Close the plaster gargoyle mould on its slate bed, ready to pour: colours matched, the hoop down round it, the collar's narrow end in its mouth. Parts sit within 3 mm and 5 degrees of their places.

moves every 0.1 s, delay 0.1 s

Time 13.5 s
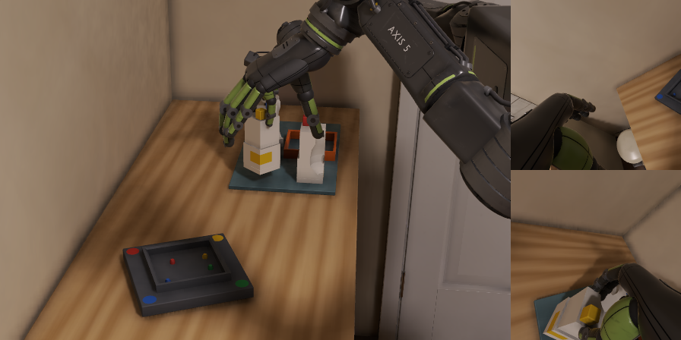C526 R504662659500600500435500576047t515515624i524579625m506576625r490542556l478542551e582610688 L505602497500600501600500504096t515512623i521394624m504394625r487393622l472396602e568588439

R491494468500472501500
R491494467501471500500
R491494467500471500500
R491494467500472501500e493499497
R491494468500472501500e492498497
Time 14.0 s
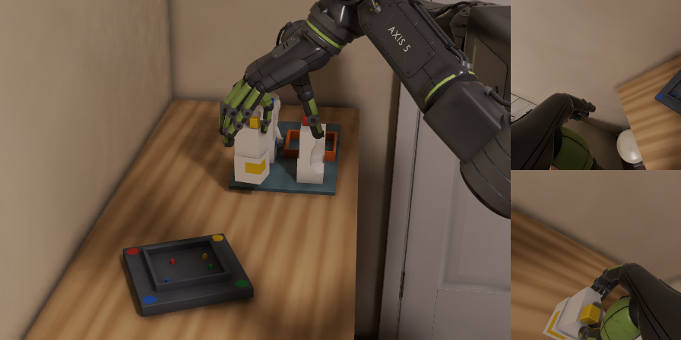C526 R499660642499600501405499532047t515516624i524579625m506576625r490542556l478542551e579610687 L505602497500600501600500504096t515512623i521394624m504394625r487393622l472396602e568587439

R491494468500472500500e490499496
R491494468500472500500
R491494468500472501500
R491494468499472501500
R491494469499472501500
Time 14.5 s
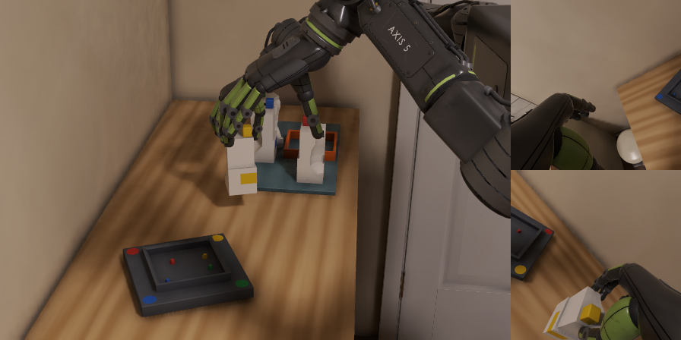C526 R493658625498600501402498480047t515516624i524579625m506576625r490542556l478542551e573611684 L505602497500600501600500504096t515512623i521394624m504394625r487393622l472396602e568587439

R491494468500472501500
R491494468500472501500
R491494468500471501500
R491494469500471500500
R491494468500472500500
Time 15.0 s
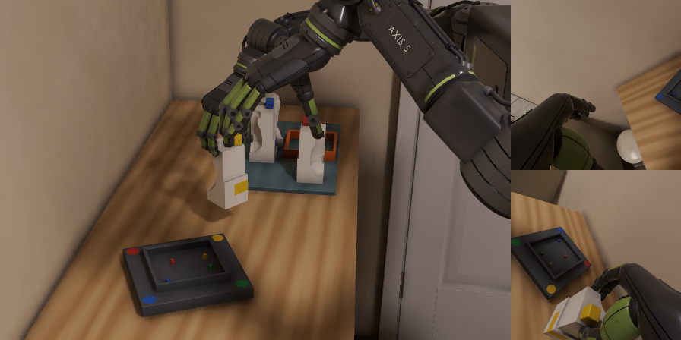C526 R487656609497600499423497436047t515516624i524579625m506576625r490542556l478542551e564613678 L505602497500600501600500504096t515512623i521394624m504394625r487393622l472396602e568587439

R491495468500472501500e472501476
R491495469500472501500
R491495469500472501500
R491495468500472501500
R491496468500471501500
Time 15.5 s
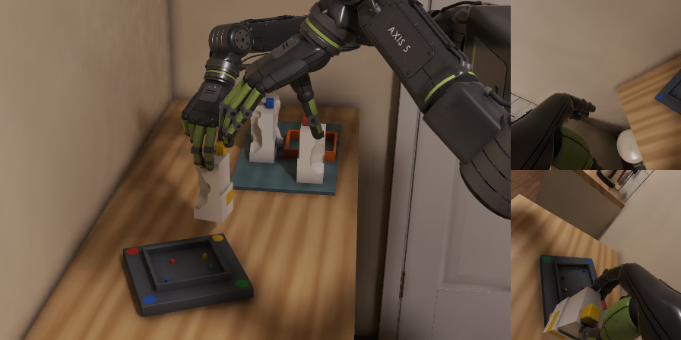C526 R482654592497600498466497406047t515516624i524579625m506576625r490542556l478542551e549614665 L505602497500600501600500504096t515512623i521394624m504394625r487393622l472396602e568587439

R491497469500472500500
R492499470500473500500
R493502473500476501500
R494505478500480501500
R497509488500487500500
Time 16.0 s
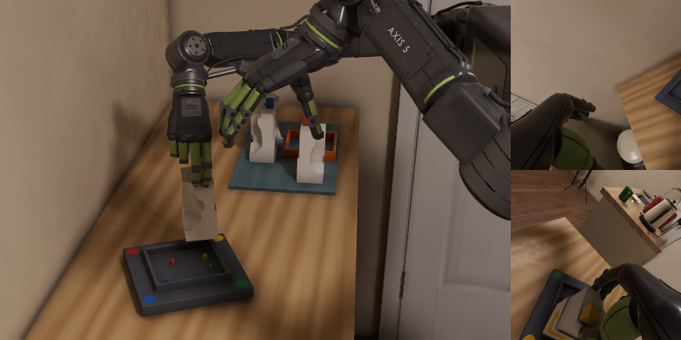C526 R476655576498600496514496401047t515516624i524579625m506576625r490542556l478542551e535616642 L505602497500600501600500504096t515512623i521394624m504394625r487393622l472396602e568587439

R500511495500494500500
R501508500
hold
hold
hold
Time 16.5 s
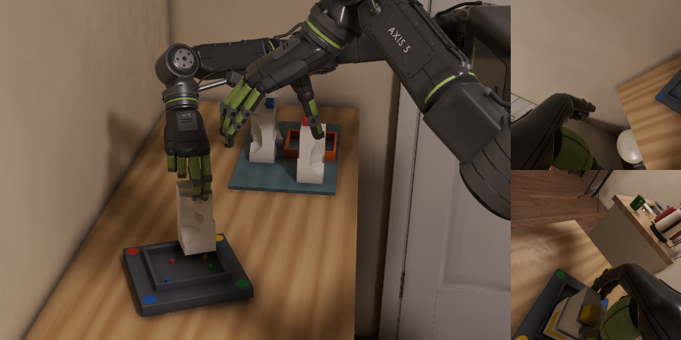C526 R475659573499600496523496403047t515516624i524579625m506576625r490542556l478542551e532617634 L505602497500600501600500504096t515512623i521394624m504394625r487393622l472396602e568587439

hold
hold
R502498502
hold
hold
hold
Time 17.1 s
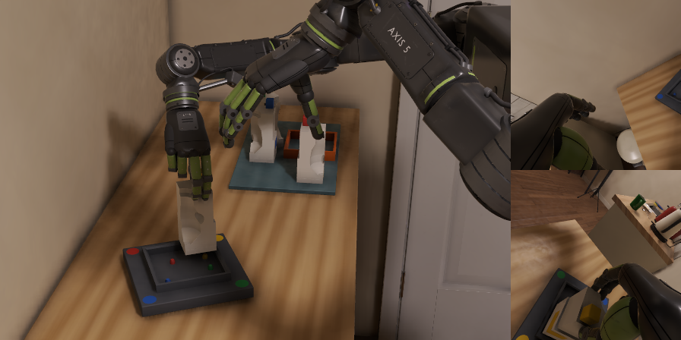C526 R475660574499600496523496403047t515516624i524579625m506576625r490542556l478542551e533617634 L505602497500600501600500504096t515512623i521394624m504394625r487393622l472396602e568587439

R502500500499499501500
R502501499498498502500
R502501500498498501500
R502500500
R502501501
